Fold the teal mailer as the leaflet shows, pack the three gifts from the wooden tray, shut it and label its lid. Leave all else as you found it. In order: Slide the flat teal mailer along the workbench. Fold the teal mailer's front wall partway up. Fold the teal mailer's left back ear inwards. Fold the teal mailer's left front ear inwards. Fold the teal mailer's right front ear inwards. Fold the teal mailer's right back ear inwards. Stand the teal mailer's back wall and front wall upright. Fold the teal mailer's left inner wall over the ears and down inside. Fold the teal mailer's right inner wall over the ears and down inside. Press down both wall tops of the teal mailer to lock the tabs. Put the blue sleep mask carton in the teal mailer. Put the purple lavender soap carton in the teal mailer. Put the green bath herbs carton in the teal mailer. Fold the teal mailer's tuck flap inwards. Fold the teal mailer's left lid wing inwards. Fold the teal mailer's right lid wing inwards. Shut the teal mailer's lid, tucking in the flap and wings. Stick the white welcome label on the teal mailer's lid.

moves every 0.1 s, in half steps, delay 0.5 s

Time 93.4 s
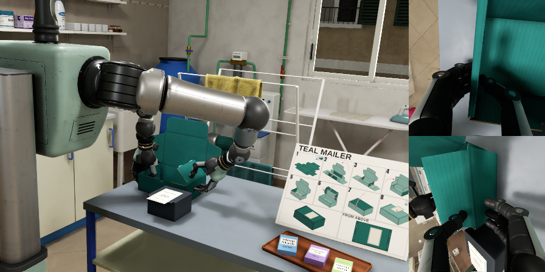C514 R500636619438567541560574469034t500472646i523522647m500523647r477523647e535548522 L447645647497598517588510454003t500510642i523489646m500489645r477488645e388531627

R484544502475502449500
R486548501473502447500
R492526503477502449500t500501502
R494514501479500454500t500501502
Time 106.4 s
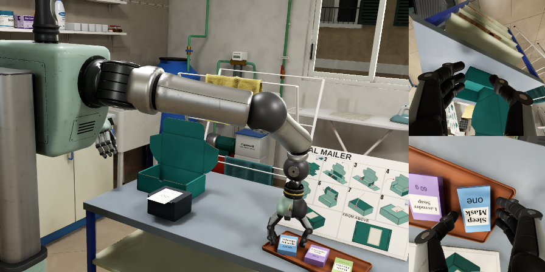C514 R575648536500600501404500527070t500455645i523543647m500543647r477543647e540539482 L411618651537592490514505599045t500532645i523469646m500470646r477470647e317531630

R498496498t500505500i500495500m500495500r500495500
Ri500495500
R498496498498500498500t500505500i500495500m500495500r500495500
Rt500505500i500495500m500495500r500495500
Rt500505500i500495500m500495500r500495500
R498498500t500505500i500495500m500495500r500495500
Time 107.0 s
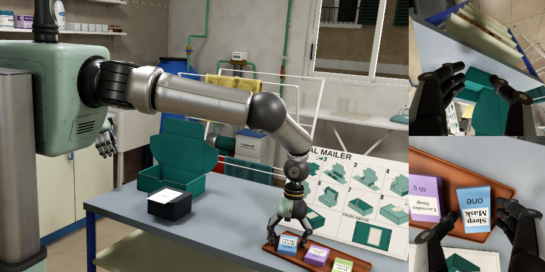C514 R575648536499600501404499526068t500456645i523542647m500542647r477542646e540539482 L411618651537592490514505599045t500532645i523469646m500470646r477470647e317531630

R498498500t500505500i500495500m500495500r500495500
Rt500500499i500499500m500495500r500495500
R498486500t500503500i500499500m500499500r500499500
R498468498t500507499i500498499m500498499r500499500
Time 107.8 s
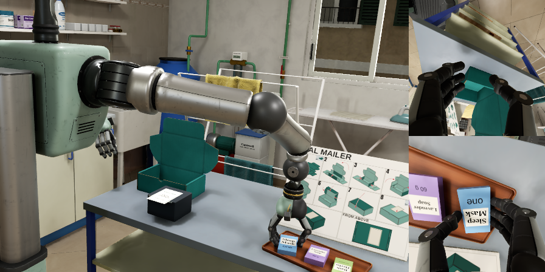C514 R575647536500600500404500526052t500462645i523533647m500532647r477532647e540539481 L411618651537592490514505599045t500532645i523469646m500470646r477470647e317531630

R417458602500512500500i500494499
R412462611500512500500e509496583
R412466611500512502500e506484595
R414470612500510502500e501468609
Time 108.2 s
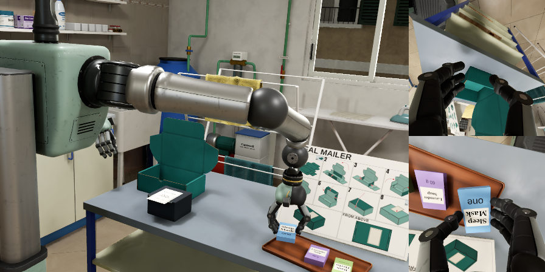C514 R571634541500600501404500528050t500465645i523533646m500533647r477533646e540536480 L411618651537592490514505599045t500532645i523469646m500470646r477470647e317531630

R414476612500510500500e492458618 Le504498504
R416484610500508500500e479452622
R416486612500508500500e469462625
R420484612500508500500e459470622
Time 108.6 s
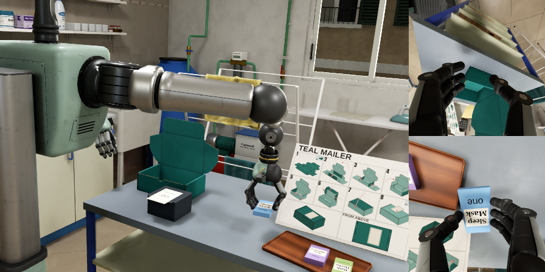C514 R553626564500600500407500536050t500465645i523532646m500532646r477533646e541534495 L411618651537592490514505599045t500532645i523469646m500470646r477470647e317531630

R418486612500508500500e449484621
R416488612502508500500e442496615
R407492605502506500500e434502608
R396496594e425496603
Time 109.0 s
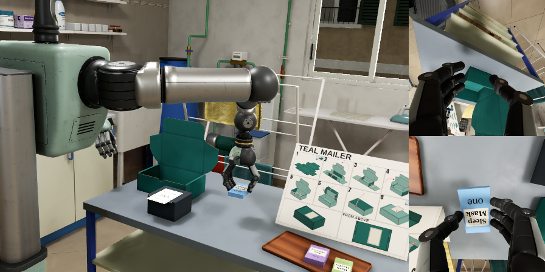C514 R535622590500600500409500542050t500465645i523532646m500532646r477533646e537525520 L411618651537592490514505599045t500532645i523469646m500470646r477470647e317531630

R389502583e419498596
R385502578
R384508572
R388514569
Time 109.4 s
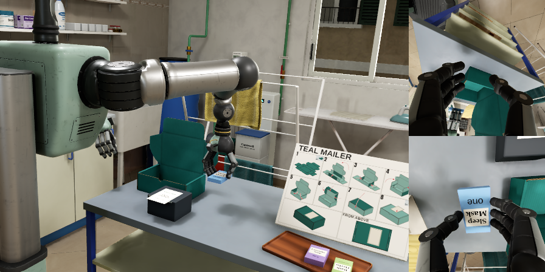C514 R516620614500600500412500547050t500465645i523532646m500532646r477533646e525522545 L411618651537592490514505599045t500532645i523469646m500470646r477470647e317531630

R408528557
R444550534
R472572515
R494586503
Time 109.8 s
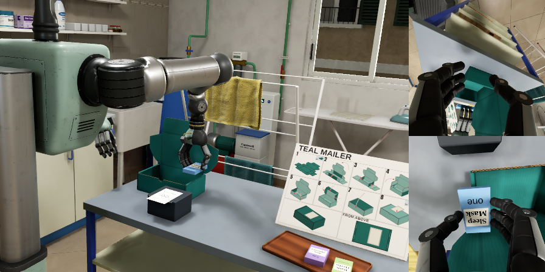C514 R491621632500600500412500548050t500465645i523532646m500532646r477533646e507524564 L411618651537592490514505599045t500532645i523469646m500470646r477470647e317530630

R500582496
R502564496
R500544496
R500526496
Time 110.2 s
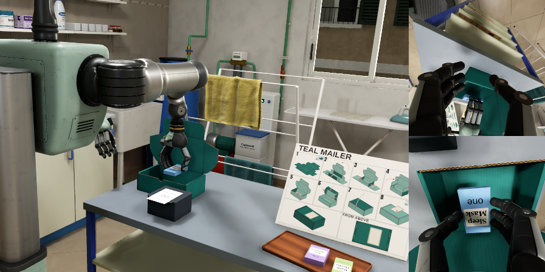C514 R477632642500600499412500548050t500465645i523532646m500532646r477533646e492532574 L411618652537592490514505599045t500532645i523469646m500470646r477470647e317530630

R500512496
hold
hold
hold
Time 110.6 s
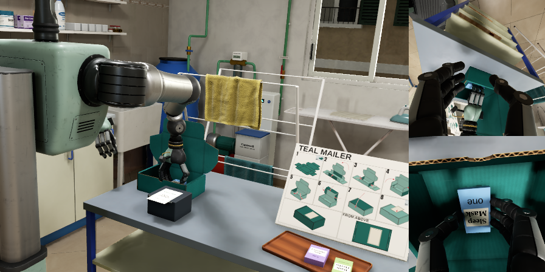C514 R477647642500600500412500548050t500465645i523532646m500532646r477533646e487542575 L411618651537592490514505599045t500532645i523469646m500470646r477470647e317530630

hold
R500500496t500504500i500498500m500498500r500498500
R501498494t500499500i500500501m500500501r500500501
Ri500501500m500501500r500501500
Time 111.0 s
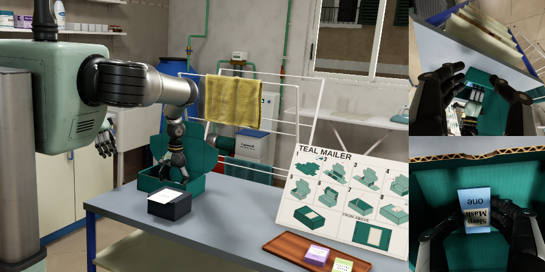C514 R477648642500600500412500548050t500465644i523532646m500532646r477533646e486543575 L411618651537592490514505599045t500532645i523469646m500470646r477470647e317530630

R501494494t500499500
R501468494t500499500i500501500m500501500r500501500
R503434492t500499500i500501500m500502500r500502500
R511404489t500495500i500505500m500505500r500505500
R522392480t500493500i500508500m500508500r500508500
R550418461
